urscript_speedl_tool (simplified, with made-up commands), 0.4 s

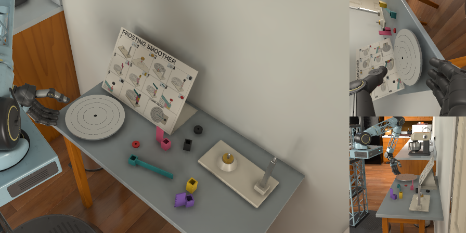R -415 1143 1011, 86 50 3, -50 86 -2, 100, tips 0 -63 176, 30 60 178, 0 61 178, -30 61 178. Base. Camera 2026, 4 76 65, 100 -6 0

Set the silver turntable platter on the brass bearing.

speedl(in_tool([0.000, 0.000, 0.000, 0.00, 0.00, 0.00]), a=5)
rq_move(125)
set_thumb([0.000, 0.056, -0.001])
set_index([0.000, -0.009, 0.000])
set_middle([0.000, -0.010, 0.001])
set_ring([0.000, -0.010, 0.001])
set_base([0.000, 0.000, 0.000])
